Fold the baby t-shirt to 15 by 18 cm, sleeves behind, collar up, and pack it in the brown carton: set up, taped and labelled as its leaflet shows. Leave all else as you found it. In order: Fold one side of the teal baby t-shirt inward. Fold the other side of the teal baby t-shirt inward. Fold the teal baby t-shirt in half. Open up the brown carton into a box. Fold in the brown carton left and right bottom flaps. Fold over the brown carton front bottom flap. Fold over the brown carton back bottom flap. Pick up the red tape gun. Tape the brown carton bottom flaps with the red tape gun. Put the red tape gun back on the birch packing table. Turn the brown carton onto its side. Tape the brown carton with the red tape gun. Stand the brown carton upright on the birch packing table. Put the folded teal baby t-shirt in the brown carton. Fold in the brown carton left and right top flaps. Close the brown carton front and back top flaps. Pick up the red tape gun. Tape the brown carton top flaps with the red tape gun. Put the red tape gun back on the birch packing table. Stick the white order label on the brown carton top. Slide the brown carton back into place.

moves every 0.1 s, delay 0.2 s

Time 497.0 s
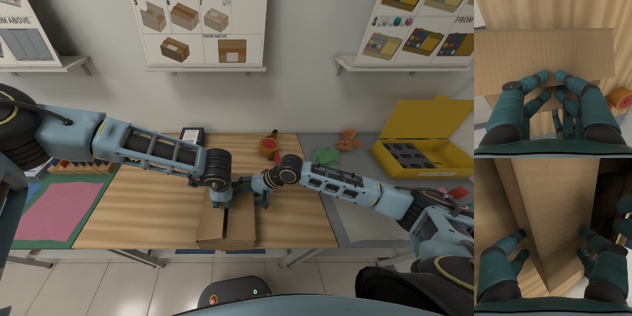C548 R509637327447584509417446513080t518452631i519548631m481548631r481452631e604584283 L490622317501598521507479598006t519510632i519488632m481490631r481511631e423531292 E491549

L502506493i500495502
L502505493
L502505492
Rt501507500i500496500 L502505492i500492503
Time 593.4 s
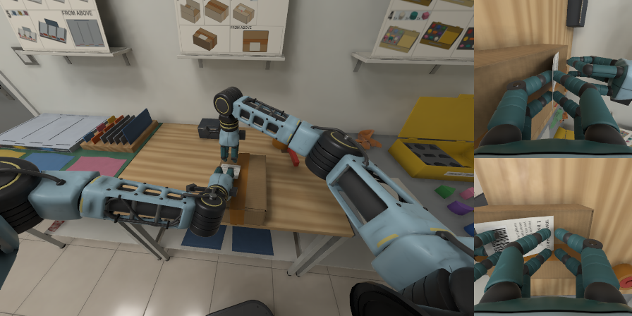C543 R494603363500600500514500599004t519490631i519510631m481510631r481490631e555560317 L491604340512550586506413549000t519505630i519494630m481495630r481506630e414548284 E486543

R500504493 L500502499496500501500
R499503494 L500501499497500501500
R499503495 L500500499497500501500
hold
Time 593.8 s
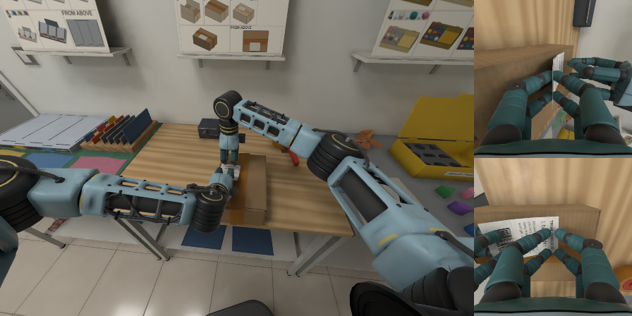C543 R494605361500600500514500599004t519490631i519510631m481510631r481490631e556561317 L491605340511555583507416555000t519505630i519494630m481495630r481506630e415547284 E486543

hold
hold
R500499498
hold
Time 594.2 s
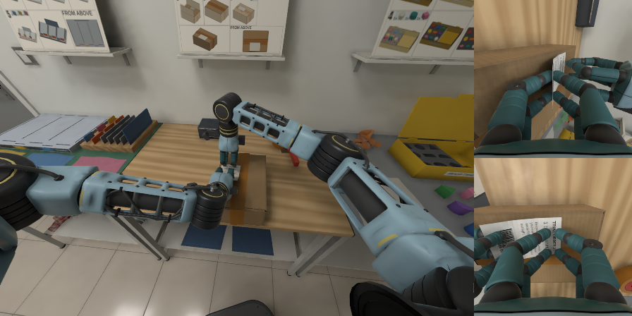C543 R494606360500600500514500599004t519490631i519510631m481510631r481490631e557562317 L491605340511557581508418557000t519505630i519494630m481495630r481506630e415546284 E486543

hold
R500500498
R500501498
R500503498
R500503498
R500504498
R500505498
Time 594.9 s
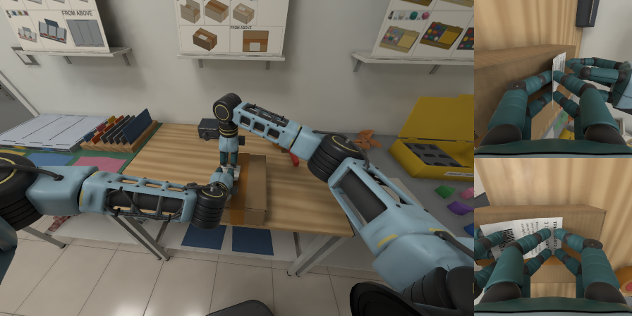C543 R494606360500600500514500599004t519490631i519510631m481510631r481490631e557562317 L491605340511557581508418557000t519505630i519494630m481495630r481506630e415546284 E486543

R500505498
R500505498
R500505499
R500505499
